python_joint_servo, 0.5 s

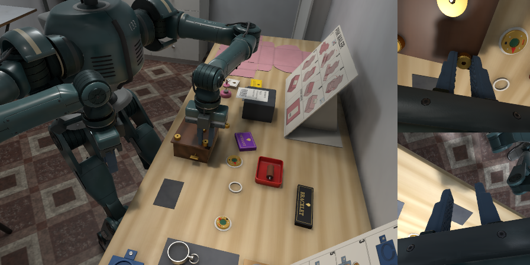R joints 90 62 -81 134 -83 96 2, 321 -215 133, 0 0 -100, -94 33 0, 31. L joints 87 24 -88 104 -92 91 -165, 414 46 84, 0 0 -100, 90 43 0, 19. Torso joints 327. Base. Camera 804 -471 646, -48 60 -63, 77 64 2
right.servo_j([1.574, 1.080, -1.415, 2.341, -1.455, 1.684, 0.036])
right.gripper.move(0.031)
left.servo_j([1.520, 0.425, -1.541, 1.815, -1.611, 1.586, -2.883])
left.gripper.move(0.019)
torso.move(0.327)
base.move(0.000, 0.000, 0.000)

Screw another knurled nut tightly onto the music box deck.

left.servo_j([1.509, 0.425, -1.529, 1.817, -1.622, 1.596, -2.233])
left.gripper.move(0.034)
